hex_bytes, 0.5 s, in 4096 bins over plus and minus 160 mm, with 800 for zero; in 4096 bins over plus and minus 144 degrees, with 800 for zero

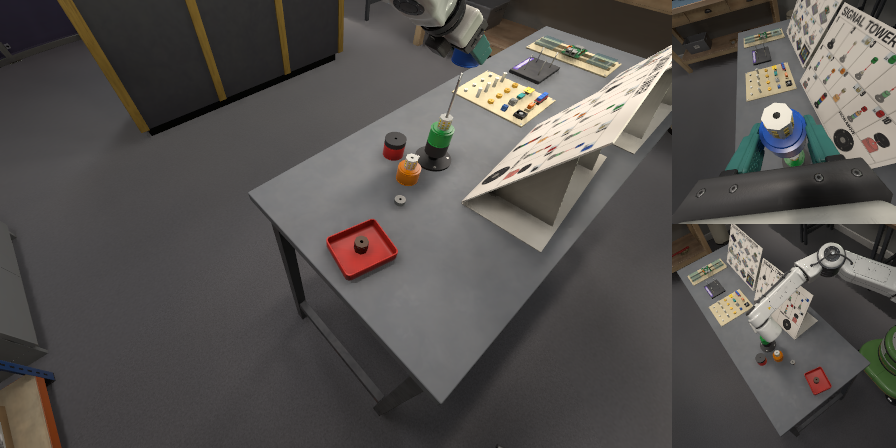R 257 266 611, 65 60 46, 58 0 -82, 55. Base. Head -36 54. Camera 546, 0 81 59, 100 0 0

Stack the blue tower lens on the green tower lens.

7177FC8BE80080080080B800800800800800
